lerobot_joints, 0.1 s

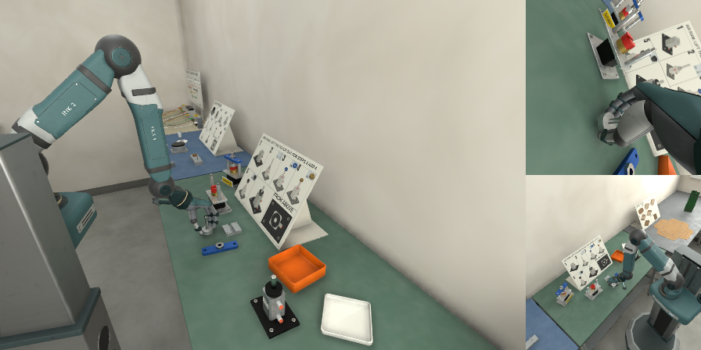R joints 68 43 136 -40 -24, 221 -389 22, -19 -17 -97, 66 -75 1, 32, tips 16 21 125, 24 68 126, 6 69 126. Torso joints 715. Base. Camera -609 -437 587, 89 -17 -41, -20 -98 -3
{"j1.pos": 67.6, "j2.pos": 43.2, "j3.pos": 136.4, "j4.pos": -39.6, "j5.pos": -23.6, "grip.pos": 33, "thumb_x.pos": 15.8, "thumb_y.pos": 21.4, "thumb_z.pos": 124.5, "index_x.pos": 24.1, "index_y.pos": 67.7, "index_z.pos": 125.6, "middle_x.pos": 6.4, "middle_y.pos": 68.6, "middle_z.pos": 125.6, "t1.pos": 715.3, "forward.pos": 0.0, "left.pos": 0.0, "turn_left.pos": 0.0}

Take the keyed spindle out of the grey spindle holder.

{"j1.pos": 66.4, "j2.pos": 45.0, "j3.pos": 138.0, "j4.pos": -46.6, "j5.pos": -36.9, "grip.pos": 18, "thumb_x.pos": 15.3, "thumb_y.pos": 28.3, "thumb_z.pos": 123.0, "index_x.pos": 23.6, "index_y.pos": 63.6, "index_z.pos": 124.9, "middle_x.pos": 6.4, "middle_y.pos": 66.9, "middle_z.pos": 125.1, "t1.pos": 715.3, "forward.pos": 0.2, "left.pos": 0.0, "turn_left.pos": 0.0}
